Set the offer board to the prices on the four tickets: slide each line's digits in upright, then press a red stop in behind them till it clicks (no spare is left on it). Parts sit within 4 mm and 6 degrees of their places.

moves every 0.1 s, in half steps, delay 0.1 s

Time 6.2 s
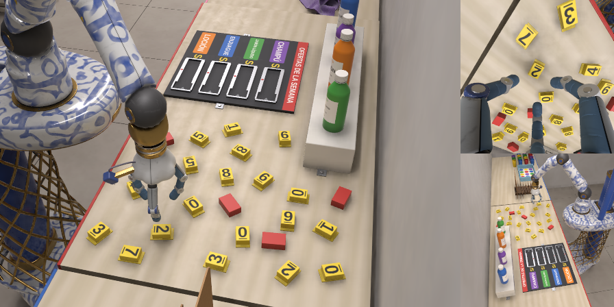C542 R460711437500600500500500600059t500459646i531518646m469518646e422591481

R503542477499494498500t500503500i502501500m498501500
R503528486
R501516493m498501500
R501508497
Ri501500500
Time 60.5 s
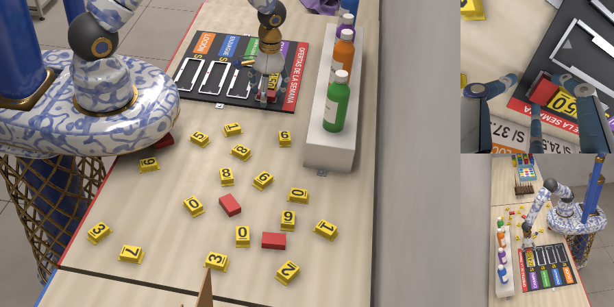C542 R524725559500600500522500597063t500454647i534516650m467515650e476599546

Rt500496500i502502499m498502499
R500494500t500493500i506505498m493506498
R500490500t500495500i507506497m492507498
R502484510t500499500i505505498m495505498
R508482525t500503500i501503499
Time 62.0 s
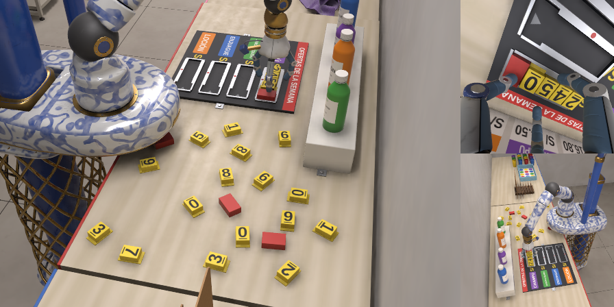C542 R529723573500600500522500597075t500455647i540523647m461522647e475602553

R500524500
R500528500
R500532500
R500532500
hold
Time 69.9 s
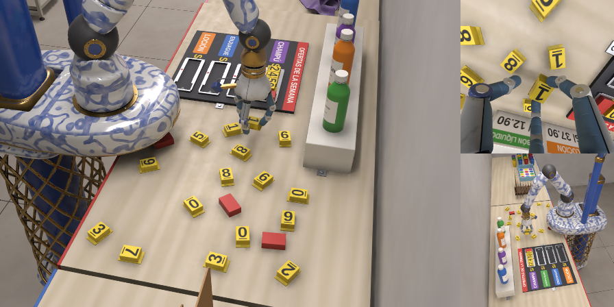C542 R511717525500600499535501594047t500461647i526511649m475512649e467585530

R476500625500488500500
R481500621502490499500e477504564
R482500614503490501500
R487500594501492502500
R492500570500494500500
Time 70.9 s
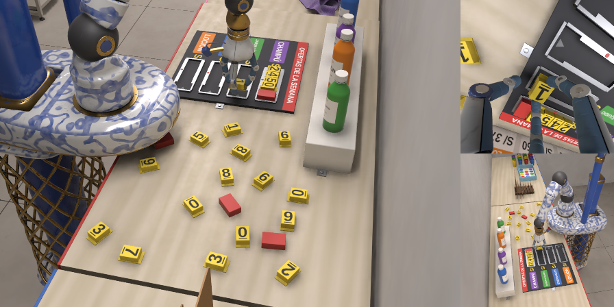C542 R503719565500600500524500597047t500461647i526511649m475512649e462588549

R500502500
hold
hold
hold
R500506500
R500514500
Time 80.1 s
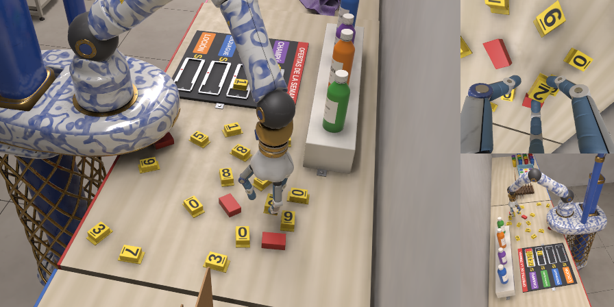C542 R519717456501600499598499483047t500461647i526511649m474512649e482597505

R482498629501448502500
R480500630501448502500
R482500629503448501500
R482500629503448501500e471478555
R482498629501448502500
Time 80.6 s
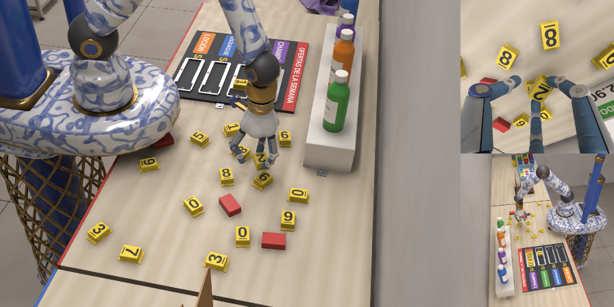C542 R514717490501600499595500530047t500461647i526511649m474512649e474588520

R482498629501450502500
R482500629503450501500
R483500626502448499500
R484500628500448500500
R484498628501448502500
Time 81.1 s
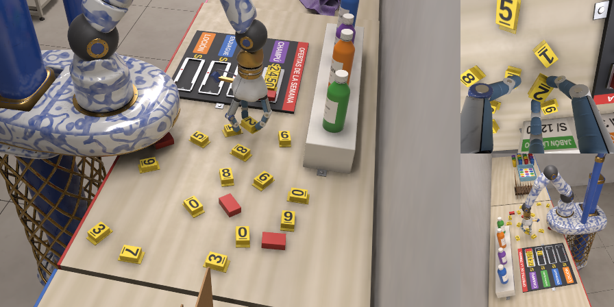C542 R509717524500600499572500570047t500461647i526511649m474512649e466585534

R483500626503450501500
R483500622502452499500e478504552
R485500615502456499500
R486500597501462502500
R490500571501472502500
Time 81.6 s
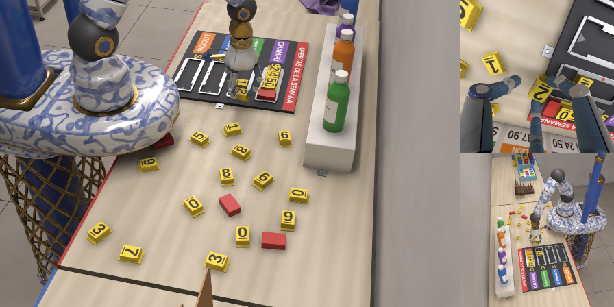C542 R504717556500600499535500593047t500461647i526511649m474512649e461587546

R494504544502482499500
R497508523502490499500
R499508509
R501506502
R500504500
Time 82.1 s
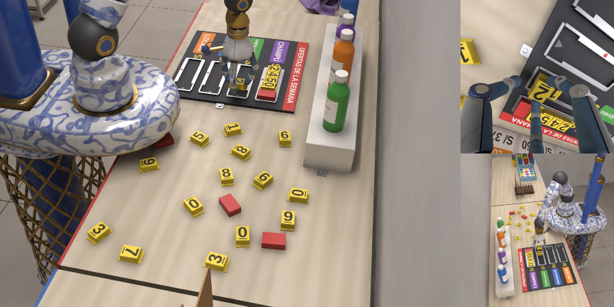C542 R503719565500600500524500597047t500461647i526511649m474512649e461588549

hold
R500500500500498500500
hold
hold
R501506497
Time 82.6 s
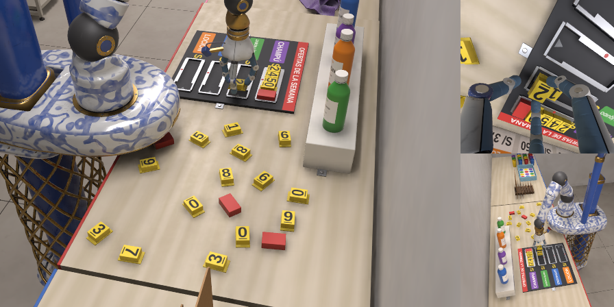C542 R503719565500600500523500597047t500461647i526511649m474512649e462588549

R503514497
R501520497
R500522500
R500520500
R500516500
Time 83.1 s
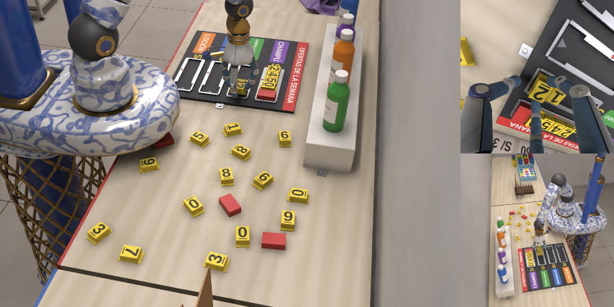C542 R503724565500600500523500597047t500461647i526511649m474512649e465591551

R499510498
R499506498
hold
hold
R500500500
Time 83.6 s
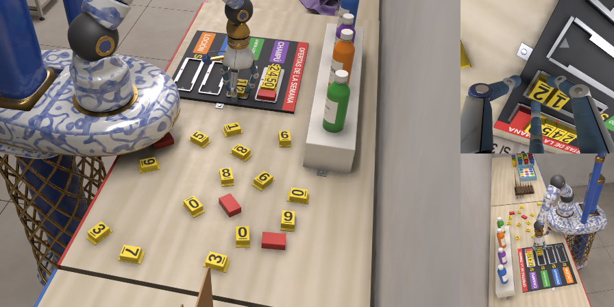C542 R503726565500600500523500597047t500461647i526511649m474512649e466592551

hold
R501500502
R500500506
R504500514
R508500529
R511500541
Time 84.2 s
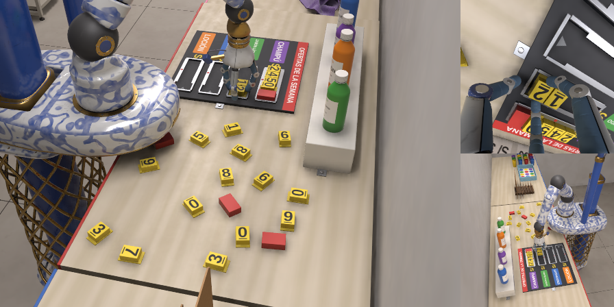C542 R504726568500600500523500597047t500461647i526511649m474511649e466593552

R509502537
R506502526
R504500514
hold
hold
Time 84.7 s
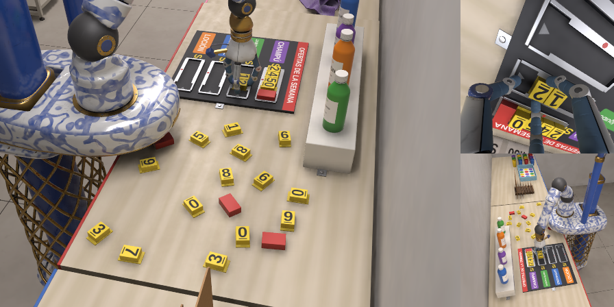C542 R506726574500600500523500597047t500461647i526511649m474511649e465595556

hold
Ri494500499m505500499
R500498500i500499500m500499500
Rt500499500i501500500m499500500
R499494498t500498500i501501500m499501500
R501480497t500497500i502502500m499502500
R501466493500506500500t500496500i502502499m498502499
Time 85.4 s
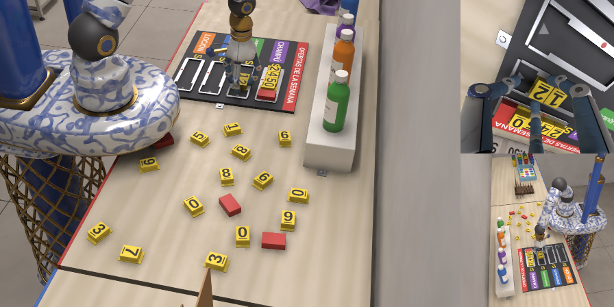C542 R506724574500600500523500597051t500460647i528511650m472512649e464594555

R505462474500522500500t500493500i506506498m493506498e478478488
R511466452500542500500t500496500i508508498m492507498
R517478430500568500500t500499500i506506498m495506499
R519492414498588501500t500503500i502503499m498503499
R520500407498596501500t500504500m501501499
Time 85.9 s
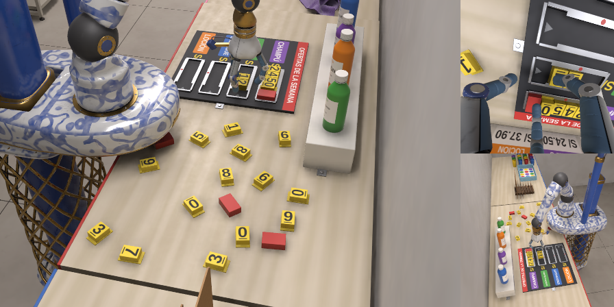C542 R509717560500600500564500576066t500455647i534519647m466519647e462589550

R520500407500596500500t500505500
R522500406500596500500t500505500
R522500406498596501500e518508492
R520500407498596501500e520512496
R520500407497596499500
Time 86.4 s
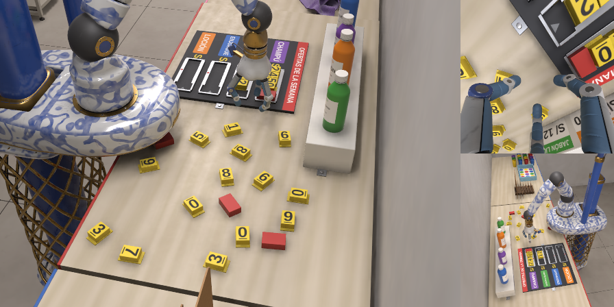C542 R515717535499600501600501499062t500461647i534519647m467519646e466590546

R520500407497596499500
R520500407498596501500
R520500407498596501500
R522500406499596498500
R522500406499598498500e538532488
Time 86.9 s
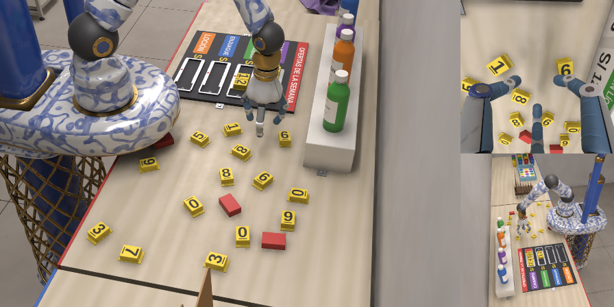C542 R520717511500600500563501422061t500461647i534519647m467519646e475595542

R522500406498598501500
R520500407498596501500
R520500407498596501500
R520498407497596499500
R522500406497596499500e542546472
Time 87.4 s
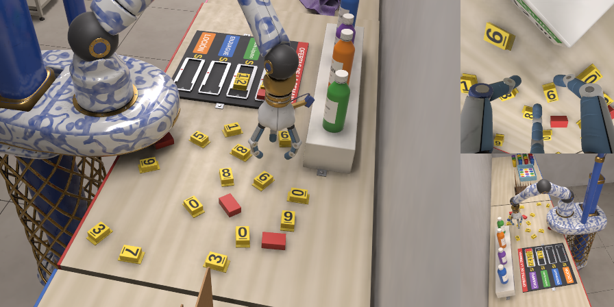C542 R526717486499600500479500402061t500461647i534519647m467519646e486605536

R522500406499596498500e543550467
R522500406500596500500
R520500407500596500500
R520500407497596499500
R520500412497594499500
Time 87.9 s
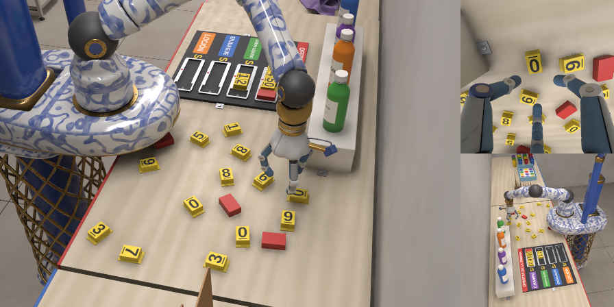C542 R532717462500600501411500454061t500461647i534519647m467519646e496618525

R517500421497588499500e523546451
R511508439500568500500e518542460
R509516459500546500500
R504514479499524498500
R501508493497510499500
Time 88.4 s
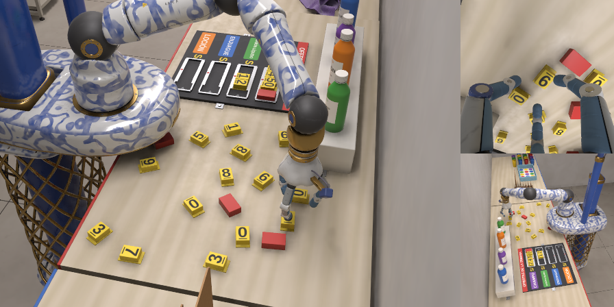C542 R535720448500600501400500506061t500461647i534519647m467519646e501628515

hold
R500500500500500500500
hold
R500500500
R500502500
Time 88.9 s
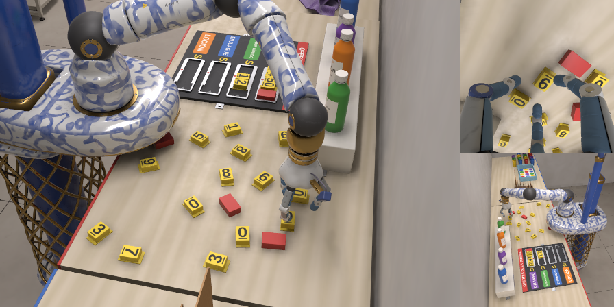C542 R535720447500600500400500507061t500461647i534519647m467519646e501628515

R500514496500508500500
R499528492500514500500
R499536492500510500500
R498534496
R500524500
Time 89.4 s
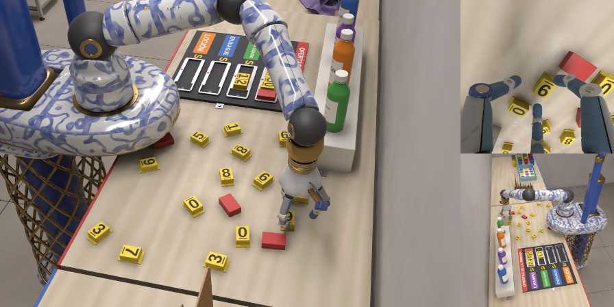C542 R535727446500600500401500513061t500461647i534519647m467519646e502632513

R500512500
R498504501
hold
hold
hold
Ri491495501m507496502
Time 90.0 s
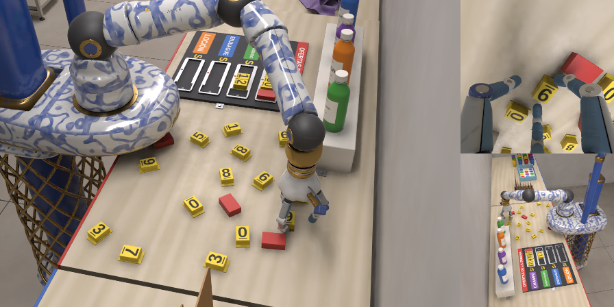C542 R535728446500600500401500513061t500461647i534519647m467519646e502633513

R500500500
Ri491495501m508495501
Ri489494499m510494499
Ri489494498m511494498
Ri488495497m512494498
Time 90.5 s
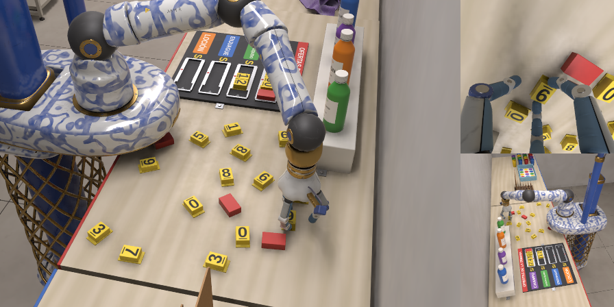C542 R535728446500600500401500513048t500461647i525512649m474513648e502633513

Ri489497498m512497498
Ri489499498m511498498
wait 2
R499484503500498500500
R498466510500494500500
R494450526500476500500e489464531
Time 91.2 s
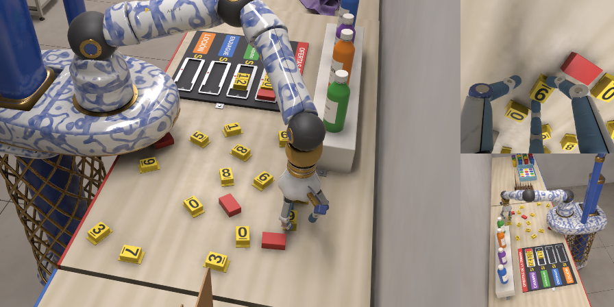C542 R535726446500600500401500512047t500461647i525511649m474512649e501630514

R489448546500456500500e484454546
R484462565500432500500e478446552
R480480578500414500500e474446556
R479494585500404500500e470450553
R478498587501404502500e468452548
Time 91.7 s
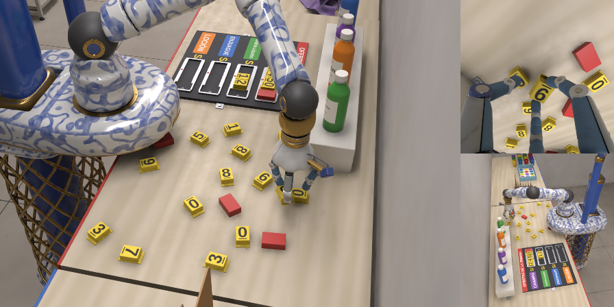C542 R531717461501600499409500459047t500461647i525511649m474512649e495617527

R477500585501404502500e466452542
R479500585503402501500e464452539
R479500585503402501500e462454533
R477500585501404502500e460456529
R477498585500404500500e457456527
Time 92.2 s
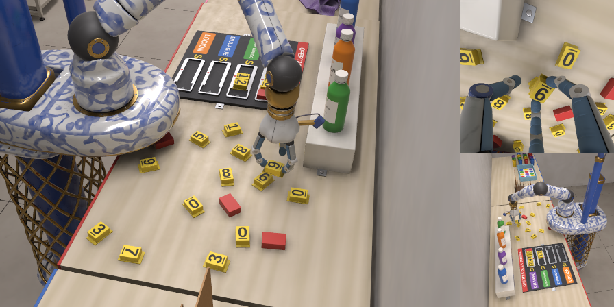C542 R525717484500600500474500403047t500461647i525511649m474512649e485605537

R479498585502404499500e459458521
R479500585503404501500
R479500585501402502500
R477500585501402502500
R477498585502404499500
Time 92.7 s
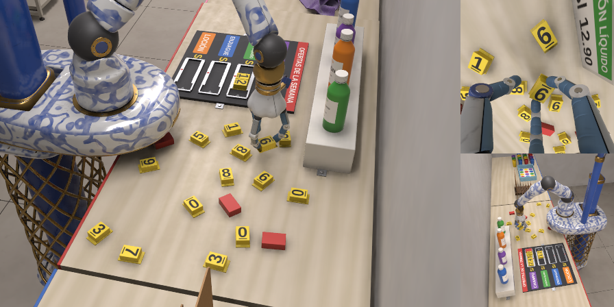C542 R519717506500600500558500419047t500461647i525511649m474512649e474594542

R479498585502404499500
R478498583501404502500e469482513
R479500585501404502500e471486514
R479500585501404502500e474486511
R479500585503404501500e476486510
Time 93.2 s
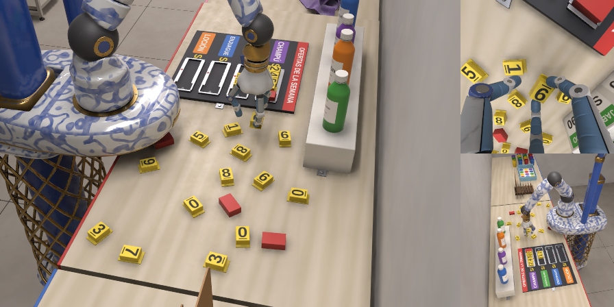C542 R513717529500600499600500493047t500461647i525511649m474512649e466589544

R479500585503404501500
R479500585502406499500
R478498583500406500500
R477498581500410500500
R479500576503416501500
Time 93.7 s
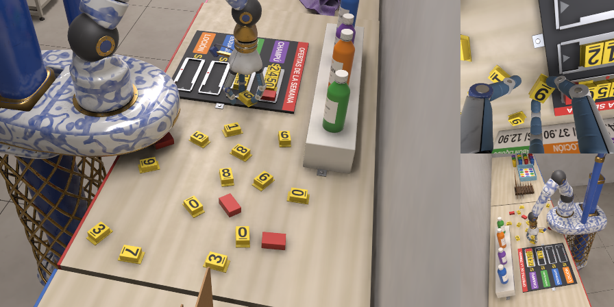C542 R507717551500600499569500572047t500461647i525511649m474512649e461587547

R484500561503430501500
R489500546501448502500
R493506529500466500500
R496510517502482499500
R499510507502492499500
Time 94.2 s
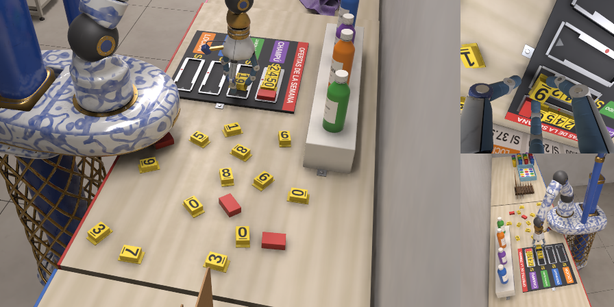C542 R503718564500600499526500597047t500461647i525511649m474512649e461588549

hold
R500502500
hold
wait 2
R501508497
R502516495500498500500
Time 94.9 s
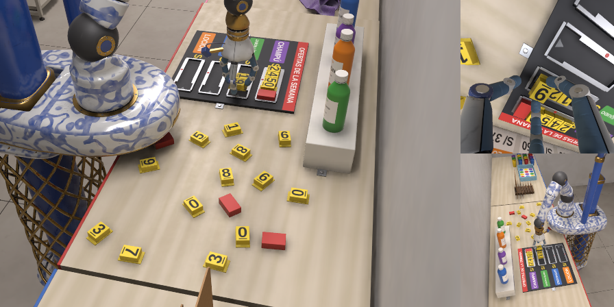C542 R503719565500600500524500597047t500461647i525511649m474512649e462589549

R502520495
R502520499
R498520501
R498518501
R500512500
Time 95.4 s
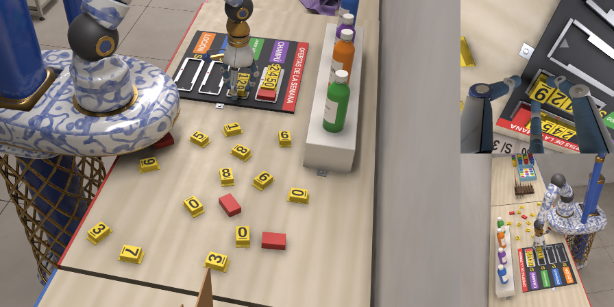C542 R503725564500600500523500597047t500461647i525511649m474512649e465592550

R502506499
hold
R499502498
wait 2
R500500506
R504500514
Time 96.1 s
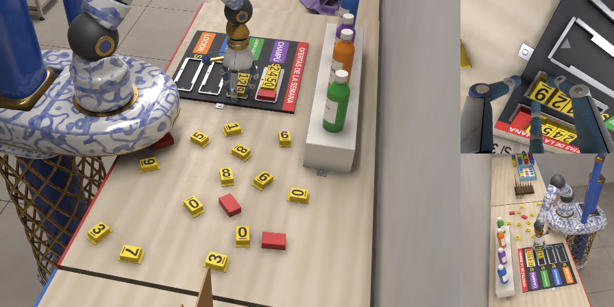C542 R503726564500600500523500597047t500461647i525511649m474512649e466592551

R508500529e493510525
R510500539
R509500537
R506500526
R503500512
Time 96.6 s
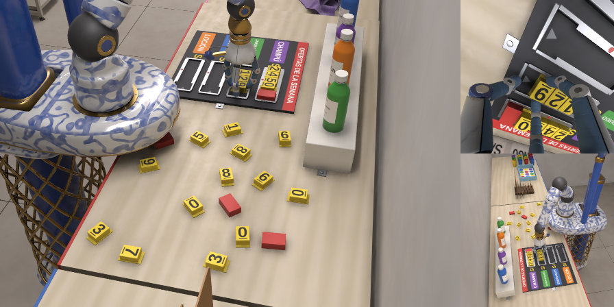C542 R505726572500600500523500597047t500461647i526511649m474511649e464594556

hold
hold
Ri492499498m508499498
R500498500i497500499m503500499
Rt500499500i501500500m499500500
R502494499t500498500i501501500m499501500
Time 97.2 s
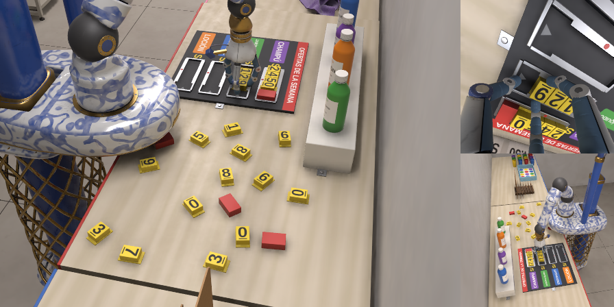C542 R505726573500600500523500597048t500461647i527511649m473512649e464594556

R502480499498502501500t500497500i501501500m499501500
R503466492500506500500t500497500i502502500m498502500
R507462469500522500500t500494500i504504499m495504499
R514466440500544500500i508507498m492507498
R520480412500570500500t500497500
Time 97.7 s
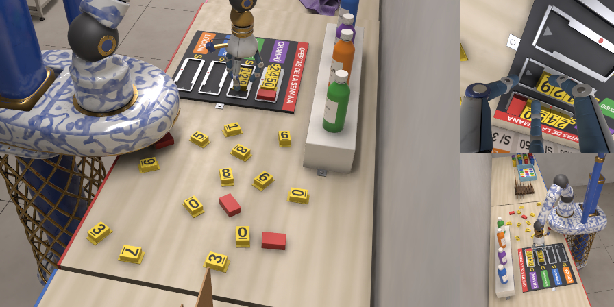C542 R507718567500600500539500592060t500455647i531515649m469515648e461590552

R520494392498588501500t500501500i504504498m497504498
R516500383498596501500t500503500i500502499
R513500380500598500500t500504500e515498474
R511498381500600500500t500505500m501500500
R511500381498600501500t500504500
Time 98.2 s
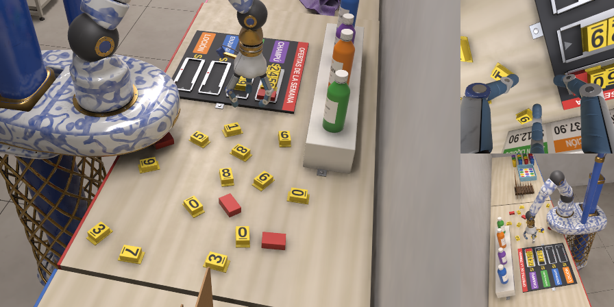C542 R512717537500600501595500531064t500458647i534519647m466519647e465588544

R514500382498598501500t500503500
R514500382498598501500
R519500384498598501500
R525500383498598501500e544530480
R533500387497596499500e549538482
